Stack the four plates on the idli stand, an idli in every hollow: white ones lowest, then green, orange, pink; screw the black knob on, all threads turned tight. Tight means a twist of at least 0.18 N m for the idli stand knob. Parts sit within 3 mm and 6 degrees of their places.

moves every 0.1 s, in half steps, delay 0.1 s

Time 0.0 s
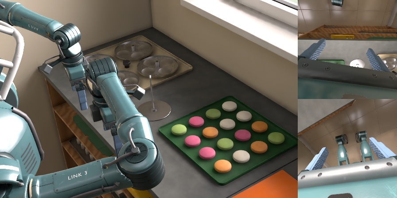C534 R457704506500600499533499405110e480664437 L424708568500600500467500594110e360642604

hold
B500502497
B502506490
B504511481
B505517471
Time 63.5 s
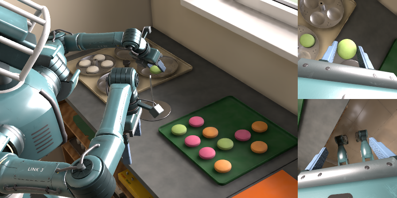C534 R469711506500600500480500402110e453671434 L483737658534582546580500440051e394701653

L416528572502476501500e424524473
L416530570502478501500e431518471
L416532570500480500500e434518467
L416530570500478500500
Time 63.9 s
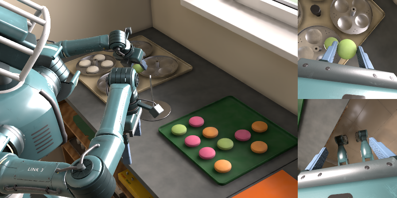C534 R469711506500600500480500402110e453671434 L463745675525582552590500457051e374707645

L414528570500478500500e446480477
L419526569502480501500e452450487
L433522556502484501500e467448493
L455516537500488500500e480460497
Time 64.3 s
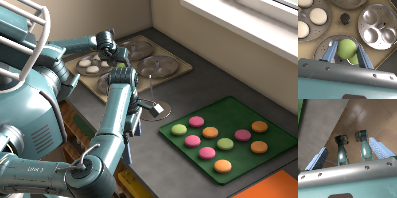C534 R469711506500600500480500402110e453671434 L447750689518582555595500469051e365702641

L476506520e494476500
hold
L500500500
hold
L500504500
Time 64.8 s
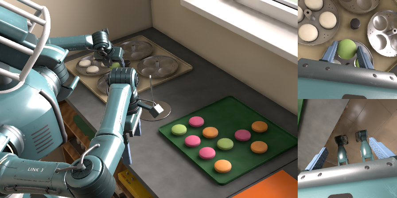C534 R469711506500600500480499402110e453671434 L443752692516582555596500473051e362697641

L502520501e505488505
L502534501e510484509
L501526498e507488506
hold
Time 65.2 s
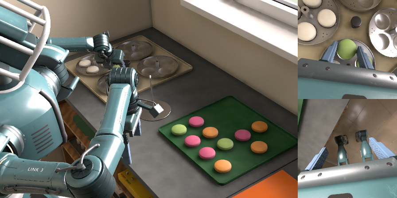C534 R469711506500600500480500402110e453671434 L443756693515582555596500473051e363695642

L500500500
hold
L500502500
L501510496e503494503
L502518492e509488507
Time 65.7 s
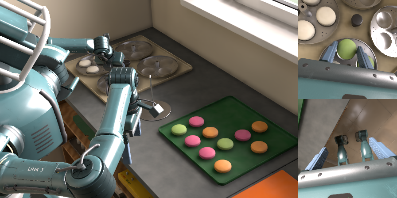C534 R469711506500600500480499402110e453671434 L443758692516582555596500473051e364694642

L502518494e509488507
L501512498e509488507
hold
hold
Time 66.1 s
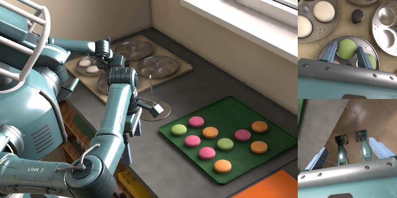C534 R469711506500600500480499402110e453671434 L443761691515582555596500473051e365692644

hold
hold
L500500500502500501512
hold
L501500498500500500500
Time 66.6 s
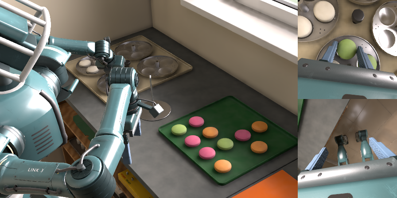C534 R469711506500600500480499402110e453671434 L443761691515582555596500473056e365692644

hold
L500496500
L501476498
L507454491
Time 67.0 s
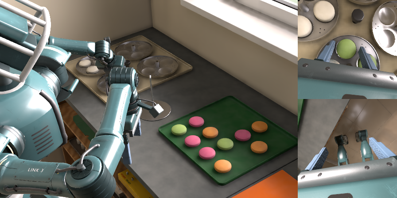C534 R469711506500600500480499402110e453671434 L443760691515582555596500473063e364691643

L525444470497506503500
L543442448494514507500
L559448429492518508500e530488519
L565458420492520508500e544498522
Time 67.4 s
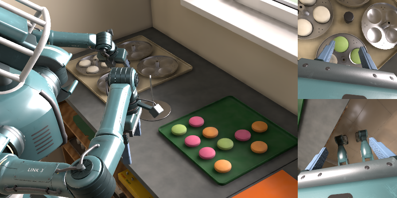C534 R469711506500600500480499402110e453671434 L448749685516583553595502468063e366687644

L568462417492520508500
L569462415490520508500
L567462415489520509500
L566462417491520510500e576502525
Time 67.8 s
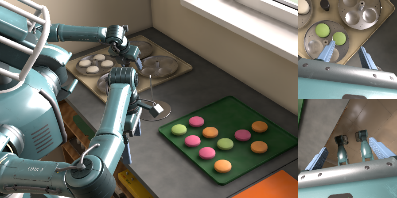C534 R469711506500600500480499402110e453671434 L462740667518588545589505454063e377686650

L567464415491520510500e585502523
L567466415489522509500e591500517
L567472415489522509500e597500510
L569478415490518508500
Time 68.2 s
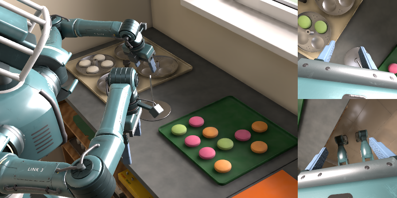C534 R469711506500600500480499402110e453671434 L478731645517592534578508438063e402686655

L570490411492518508500
L568504411492518508500
L568518411490520508500
L567526415490522508500
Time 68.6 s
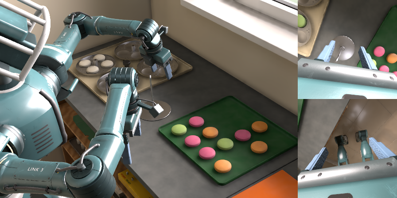C534 R469711506500600500480499402110e453671434 L493729626515595526568509428063e424684652

L567534415491522510500
L564538416492520508500
L564542416490520508500
L564542416490520508500
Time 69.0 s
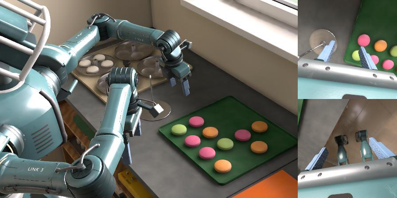C534 R469711506500600499480499402110e453671434 L508737607512598517555508417063e445685644

L564540418490520508500e579504445
L564540418490520508500
L564540416490520508500
L563542416492520508500
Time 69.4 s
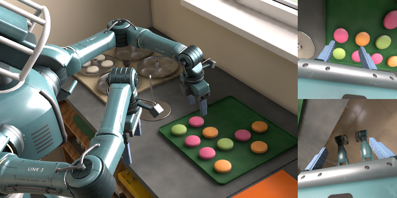C534 R469711506500600499480499402110e453671434 L520745591507599510543506410063e458687634

L562540417492520506500
L561538421490520506500
L550532437492516506500
L535522456495510503500
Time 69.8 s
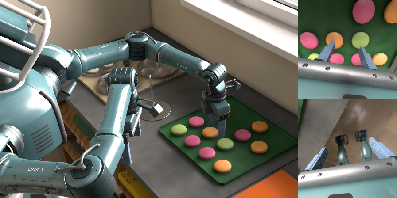C534 R469711506500600499480499402110e453671434 L535755570501600502527501404063e474692612

L517510476498506501500
L506502493
hold
hold
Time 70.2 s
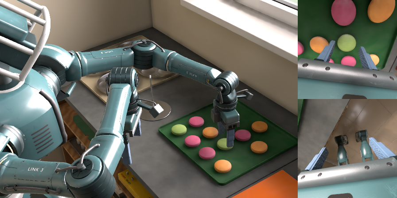C534 R469711506500600500480499402110e453671434 L538757566499600500523501403063e476693607

hold
hold
L499516502
L499530504
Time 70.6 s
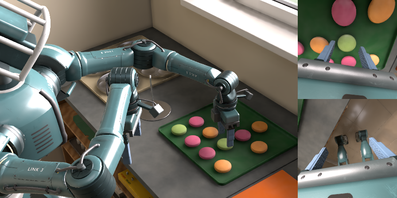C534 R469711506500600500480500402110e453671434 L539757566500600500523500403063e476693608

L499528502
L500518500
L500508500
hold
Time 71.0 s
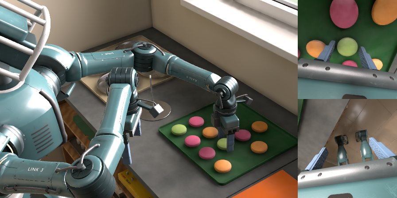C534 R469711506500600500480500402110e453671434 L538763566500600500523500403063e476696607

hold
L500500500500500500487
hold
hold
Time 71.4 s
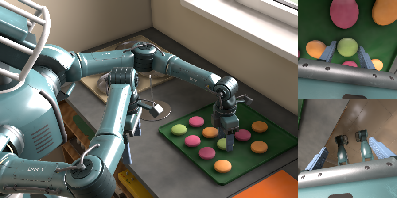C534 R469711506500600500480499402110e453671434 L538763566500600500523500403053e476696607

hold
L498496499
L498478499
L497454503
L485434517498494499500
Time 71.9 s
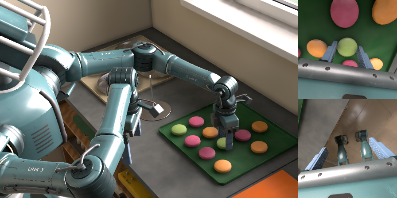C534 R469711506500600500480499402110e453671434 L538761566500600500523501403052e476695608

L466428534500488500500
L450436553500484500500
L438448566500480500500
L433456571499478502500
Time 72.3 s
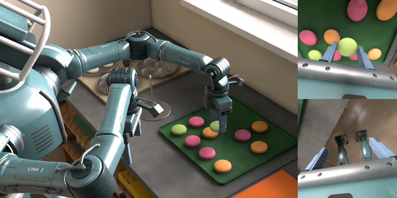C534 R469711506500600500480500402110e453671434 L530745575501600500532500405052e467688623

L431456570499478502500
L431456570501478502500
L430454572502478501500
L431454570500478500500
